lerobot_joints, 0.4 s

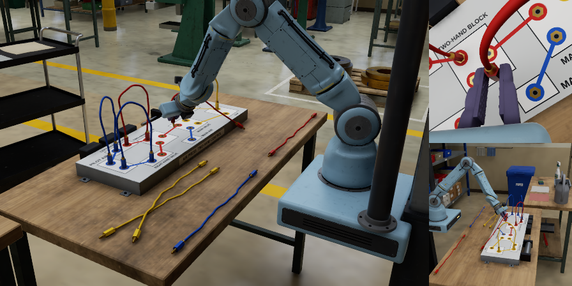R joints -19 40 -17 113 -134 18 -25, 653 -8 129, 64 -29 -71, -41 -91 1, 14. Torso joints 569. Base. Camera -180 1164 685, 46 -79 -42, -86 -50 1
{"j1.pos": -18.8, "j2.pos": 40.2, "j3.pos": -17.4, "j4.pos": 112.6, "j5.pos": -133.7, "j6.pos": 17.9, "j7.pos": -25.1, "grip.pos": 20, "t1.pos": 569.3, "forward.pos": 0.0, "left.pos": 0.0, "turn_left.pos": 0.0}

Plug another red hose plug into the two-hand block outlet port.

{"j1.pos": -5.3, "j2.pos": 45.7, "j3.pos": -0.8, "j4.pos": 111.8, "j5.pos": -162.0, "j6.pos": 42.1, "j7.pos": -23.4, "grip.pos": 0, "t1.pos": 569.6, "forward.pos": -0.1, "left.pos": 0.1, "turn_left.pos": 0.0}
